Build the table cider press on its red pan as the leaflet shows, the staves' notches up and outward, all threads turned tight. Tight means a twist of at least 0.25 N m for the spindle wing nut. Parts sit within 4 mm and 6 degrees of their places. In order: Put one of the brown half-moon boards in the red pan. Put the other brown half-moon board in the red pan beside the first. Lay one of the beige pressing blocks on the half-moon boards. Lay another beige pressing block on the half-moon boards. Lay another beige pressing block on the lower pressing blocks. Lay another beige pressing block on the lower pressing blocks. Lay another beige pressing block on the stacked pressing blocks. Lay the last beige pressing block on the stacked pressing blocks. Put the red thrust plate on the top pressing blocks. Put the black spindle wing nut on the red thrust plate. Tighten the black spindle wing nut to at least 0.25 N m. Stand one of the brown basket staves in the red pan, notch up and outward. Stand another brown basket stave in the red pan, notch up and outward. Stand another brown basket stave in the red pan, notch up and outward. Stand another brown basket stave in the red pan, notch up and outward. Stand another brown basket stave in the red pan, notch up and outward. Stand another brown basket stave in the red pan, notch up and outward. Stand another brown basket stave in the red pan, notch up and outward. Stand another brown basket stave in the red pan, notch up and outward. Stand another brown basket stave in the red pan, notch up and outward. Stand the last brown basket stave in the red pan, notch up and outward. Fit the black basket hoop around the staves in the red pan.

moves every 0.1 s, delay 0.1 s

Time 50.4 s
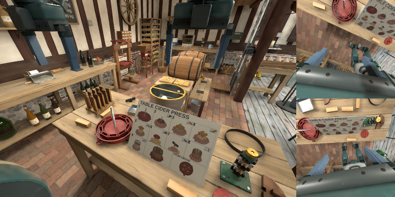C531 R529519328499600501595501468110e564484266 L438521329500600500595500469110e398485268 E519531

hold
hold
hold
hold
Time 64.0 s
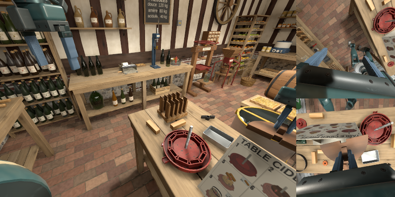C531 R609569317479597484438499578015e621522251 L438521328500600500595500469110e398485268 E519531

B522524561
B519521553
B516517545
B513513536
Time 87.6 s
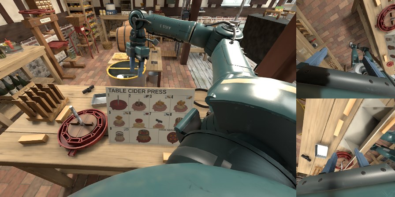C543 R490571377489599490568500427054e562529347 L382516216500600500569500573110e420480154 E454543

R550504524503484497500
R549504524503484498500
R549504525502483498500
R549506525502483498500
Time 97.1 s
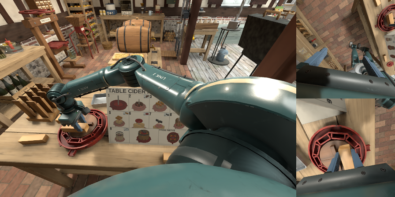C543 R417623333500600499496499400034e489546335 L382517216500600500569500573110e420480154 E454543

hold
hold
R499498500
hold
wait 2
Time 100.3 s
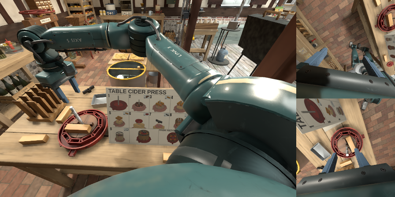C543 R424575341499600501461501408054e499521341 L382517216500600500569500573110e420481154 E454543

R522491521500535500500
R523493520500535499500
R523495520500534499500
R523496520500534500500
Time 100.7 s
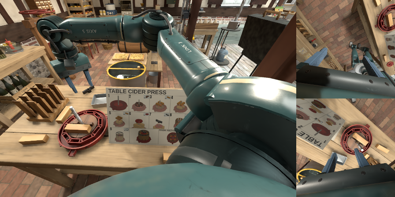C543 R434572350500600501421500439054e509519344 L382517216500600500569500573110e420481154 E454543

R523497520500535500500e521494505
R522498520500535500500
R522498520500534500500
R523499520500534500500
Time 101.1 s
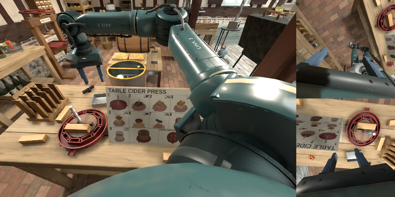C543 R444570358500600501401500486054e518517347 L382517216500600500569500573110e420480154 E454543

R523500520500534500500
R523501520500535499500
R523502520500535499500
R522502520500535500500
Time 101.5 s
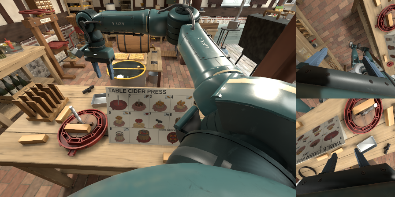C543 R454571367500600500407500537054e526517348 L382517216500600500569500573110e420480154 E454543

R522503520500534500500
R522504521500534500500
R522505521501534500500e515500501
R523507520501535500500e515500501
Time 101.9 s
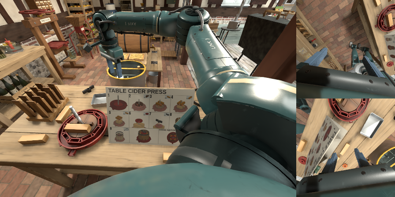C543 R463572376500600500437500578054e533518349 L382517216500600500569500573110e420480154 E454543

R523510519500535500500e515502501
R523514520500534500500
R521519519500532500500
R516532515500525500500
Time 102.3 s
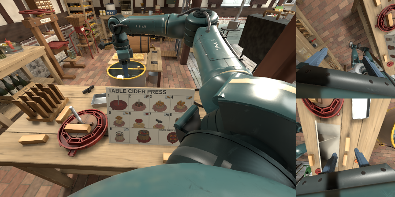C543 R473579384499600500483500599054e540520350 L382517216500600500569500573110e420480154 E454543

R510544509500516500500
R505552504
R501554501500502500500
R499554500
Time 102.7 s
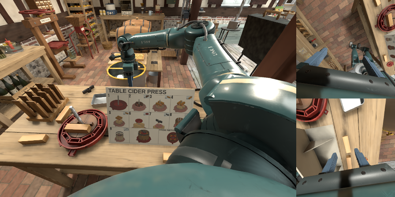C543 R476599387500600500498500600054e540528351 L382517216500600500569500573110e420480154 E454543

R499553499
R500552499
R500548500e488518501
R500538500
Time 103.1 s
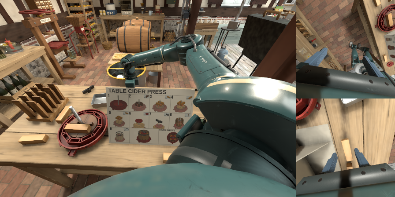C543 R476622387500600500498500600054e535537352 L382517216500600500569500573110e420480154 E454543

R499525500
R500512499
R500503500
R500500500
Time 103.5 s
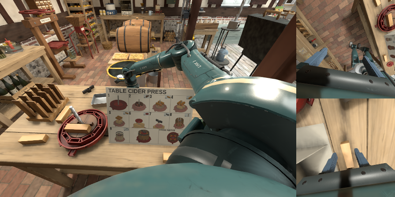C543 R476629387500600500498500600054e533540352 L382517216500600500569500573110e420480154 E454543

hold
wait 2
R500507500
R500516500
R500522500
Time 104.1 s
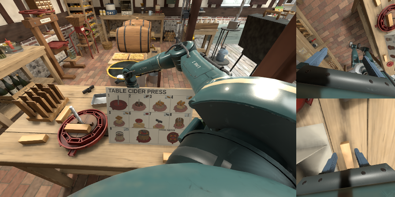C543 R476632387500600500497500600054e532542352 L382517216500600500569500573110e420480154 E454543

R500523500
R501520500
R500515500501500500500
R500508500
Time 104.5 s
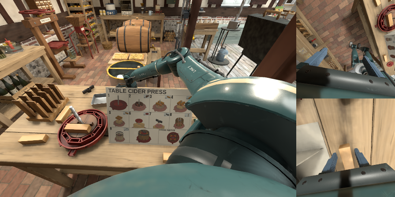C543 R476640387500600501497499600054e529547351 L382517216500600500569500573110e420480154 E454543

hold
hold
R500500500500500500460
R500500500500500500460
R500500500500500500460
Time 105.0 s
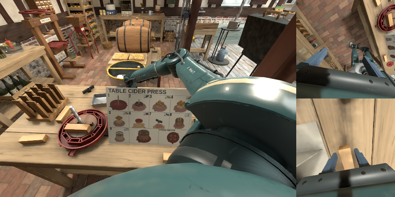C543 R476641387500600501497499600045e529547351 L382517216500600500569500573110e420480154 E454543

R500500500500500500460
hold
hold
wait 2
R500487500
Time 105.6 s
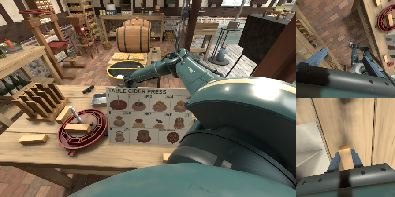C543 R476641387500600501497499600034e529547351 L382517216500600500569500573110e420480154 E454543

R500473500
R500459501
R500451500
R500447500
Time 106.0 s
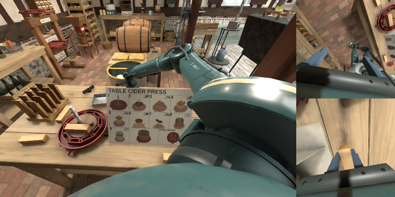C543 R476628387500600501498499600034e534539352 L382517216500600500569500573110e420480154 E454543

R500446500
R499446500500498499500e509475498
R496448498500494499500e503476498
R489459494500483499500
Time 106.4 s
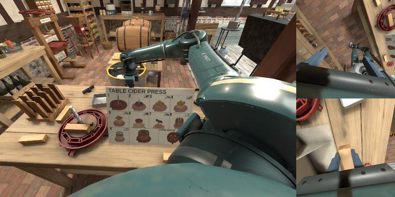C543 R475605387500600501495499600034e539529351 L382517216500600500569500573110e420480154 E454543

R481473490499471500500
R477484488499466500500
R477489488500466500500
R478492488500466500500
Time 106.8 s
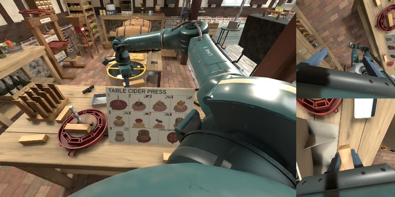C543 R467594382500600501455499590034e534526351 L382517216500600500569500573110e420480154 E454543

R478494488500465500500
R478496488500465500500
R478497488500466500500
R478497488500466500500
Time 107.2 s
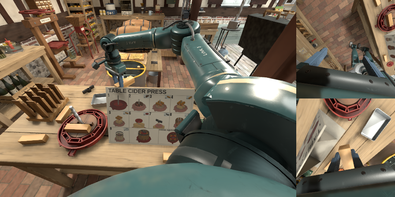C543 R458591377500600501417499556034e526526350 L382517216500600500569500573110e420480154 E454543

R478498488500466500500
R477499488500465500500e480499496
R477500488500465500500e480498495
R477500488500466500500
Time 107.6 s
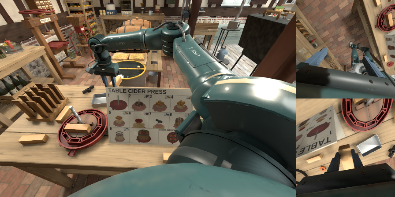C543 R448591372500600501400500508034e518526349 L382516216500600500569500573110e420480154 E454543

R478501488500466500500
R478503488500465501500
R478504488500465501500
R477504488500466500500
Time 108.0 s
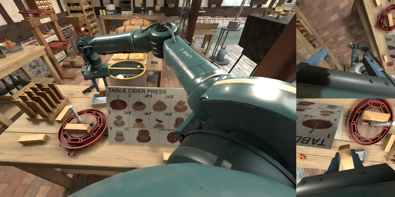C543 R439592367499600500410499457034e509528346 L382516216500600500569500573110e420480154 E454543

R478505488500466500500
R478507488500465500500
R478508488500465500500
R478511487500466500500
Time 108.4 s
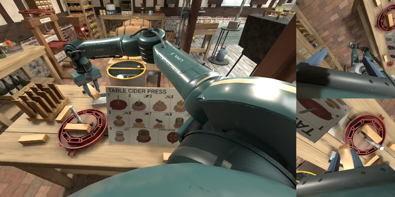C543 R429594362500600500442500418034e500531342 L382516216500600500569500573110e420480154 E454543

R478514488500466501500
R480525489500469500500
R483535491500474500500
R490543495500485501500
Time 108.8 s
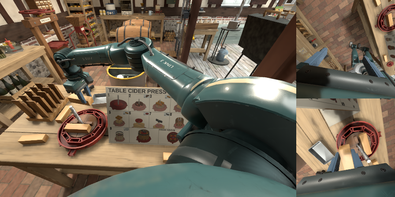C543 R420603357500600500486500401034e490538337 L382516216500600500569500573110e420480154 E454543

R496545499
R500537500
R500525500
R500512500
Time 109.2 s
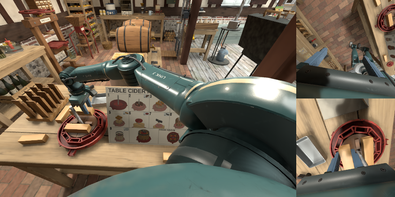C543 R418620356500600500495500400034e488547334 L382516216500600500569500573110e420480154 E454543

hold
hold
hold
hold
R500506494500499499500
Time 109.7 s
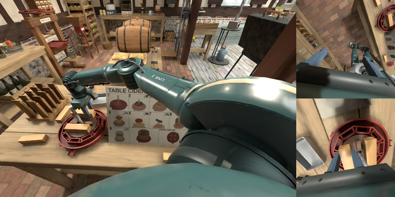C543 R418622356500600500494500400034e488548334 L382516216500600500569500573110e420480154 E454543

R501512489500498499500
R500515490
R500513497
R500508499
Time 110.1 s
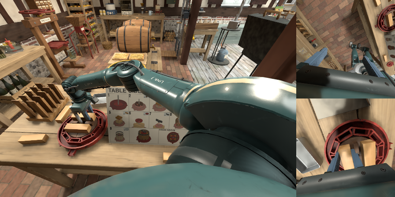C543 R418628353501600500496500400034e487551333 L382516216500600500569500573110e420480154 E454543

hold
hold
R501501500500499499511
hold
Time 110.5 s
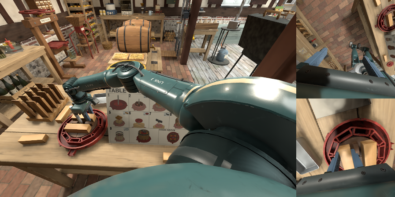C543 R418628353500600500497500400040e487551333 L382516216500600500569500573110e420480154 E454543

hold
hold
R500500500
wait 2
R500487500
R501473500500500500509
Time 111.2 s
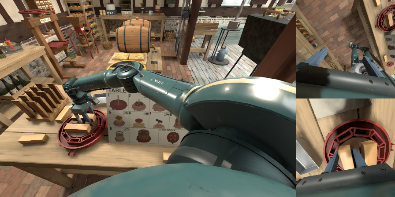C543 R419628353501600500497500400045e487550333 L382516216500600500569500573110e420480154 E454543

R503459502500500502500
R506451503500499503500
R511447506500498504500e525466518 Le500499500
R517449508500497504500
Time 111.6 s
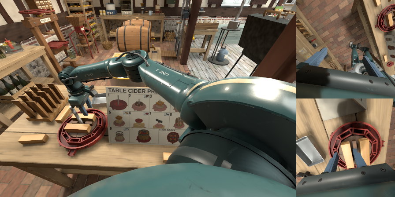C543 R420610353497600501498501400045e496538340 L382516216500600500569500573110e420480154 E454543

R522452510500497504500
R526454511499497505500
R530456514499497505500
R533459515500497506500
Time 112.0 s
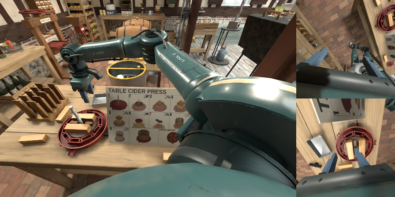C543 R430589358490599500502500400054e512527347 L382517216500600500569500573110e420480154 E454543

R535463516500496506500
R537466517499496506500
R539471517499496507500
R538476517499496508500
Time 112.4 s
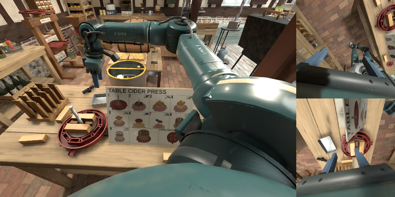C543 R446573365480598499508501400054e533524351 L382517216500600500569500573110e420480154 E454543

R529486513499496507500
R518495509499496505500
R508500504499498503500
hold
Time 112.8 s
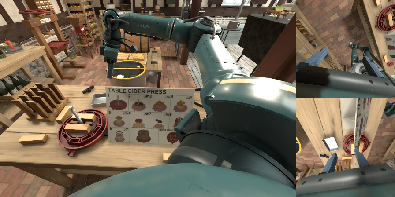C543 R457568370471596497514501401054e544526350 L382517216500600500569500573110e420480154 E454543

hold
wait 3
R500501500
hold
hold
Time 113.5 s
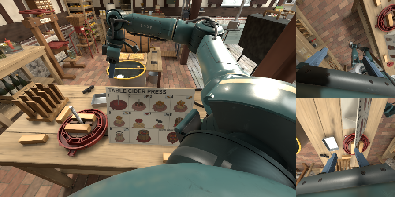C543 R457569370470595496513500401054e544526350 L382517216500600500569500573110e420480154 E454543

hold
B501501496
B503502483
B506503466
B509504450
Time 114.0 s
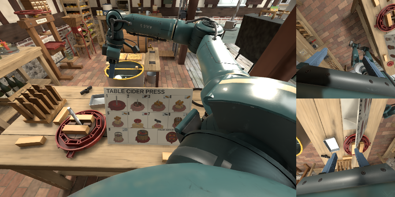C543 R457568370471595497513500401054e544526351 L382517216500600500569500573110e420480155 E454543

B511505439
B512506434
B512506435
R500500500 B511505442
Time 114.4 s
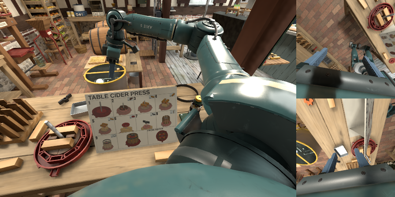C543 R457569370470595496513500401054e545526350 L382517216500600500569500573110e420480154 E454543

B508504453
B505502470
B502501487
hold
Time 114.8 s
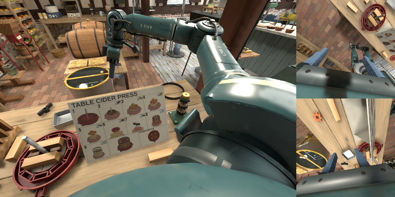C543 R457569370470595496513500401054e544526350 L382517216500600500569500573110e420480154 E454543

hold
hold
hold
hold
R507503503500498503500
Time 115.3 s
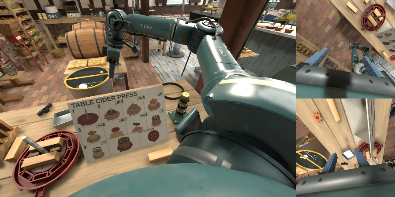C543 R457569370470595496513500401054e544526350 L382517216500600500569500573110e420480154 E454543

R515509507499497505500
R525519511498496506500
R530529513498496507500
R531536514499497506500
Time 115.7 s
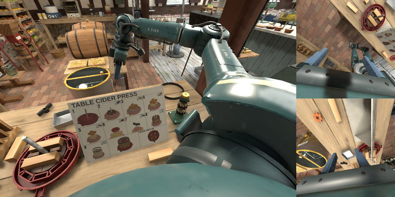C543 R465574373464593493518500402054e556531349 L382517216500600500569500573110e420480154 E454543

R529538513499497506500
R526540511499497505500
R525543511499497505500
R522545510499497504500
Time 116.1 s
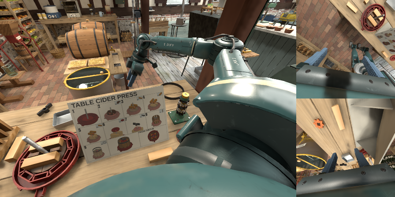C543 R477591379457590490522500403054e566538346 L382517216500600500569500573110e420480154 E454543

R520546509499498504500
R517547507499498504500
R514549506499498503500
R509548504499498503500e493511502
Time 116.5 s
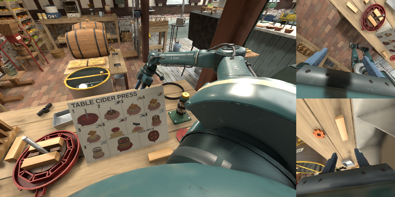C543 R485612383452587487526500403054e568544345 L382517216500600500569500573110e420480154 E454543

R506545502
R504534502500500502500
R501523501
R500511500
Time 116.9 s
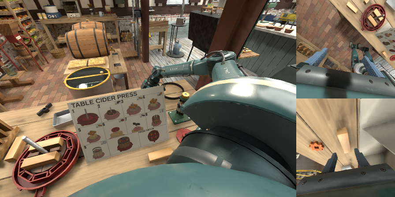C543 R488629384449585486527500404054e564548346 L382516216500600500569500573110e420480154 E454543

R500504499500499500500
hold
hold
hold
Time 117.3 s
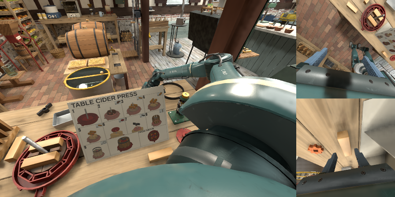C543 R488630384449585486528500404054e564549346 L382516216500600500569500573110e420480154 E454543

hold
hold
R500499500
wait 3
R503507500500501500500
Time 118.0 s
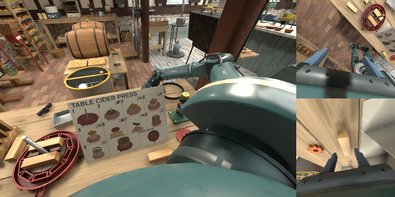C543 R488630384449585486528500404054e564549346 L382516216500600500569500573110e420480154 E454543

R505515499500502500500
R504521499500502500500
R501523500
R500520500
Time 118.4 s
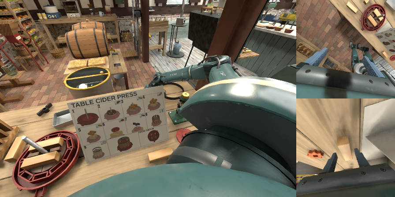C543 R489638384449585487526500403054e562552346 L382516216500600500569500573110e420480154 E454543

R500515499
R500507500
hold
hold
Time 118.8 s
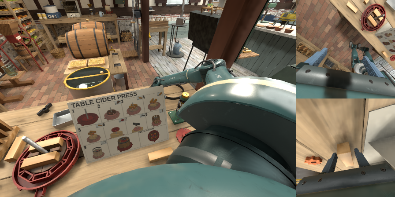C543 R489642383449585487526501403054e561554346 L382516216500600500569500573110e420480154 E454543

R500500500500500500460
R500500500500500500460
R500500500500500500460
R500500500500500500460
R500500500500500500464
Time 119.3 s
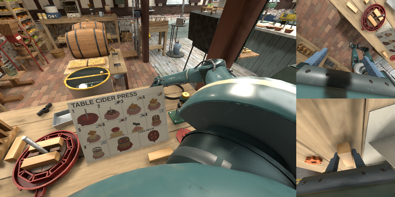C543 R489642383449585487526500403035e561554346 L382516216500600500569500573110e420480154 E454543

hold
hold
hold
R500489500
R500476500
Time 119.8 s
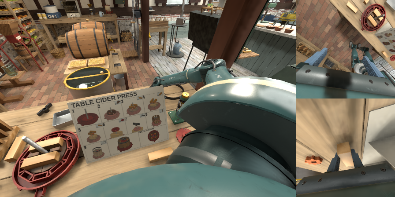C543 R489641383449585487526500403034e562553346 L382516216500600500569500573110e420480154 E454543

R500461500
R500453500
R500449501
R499448500
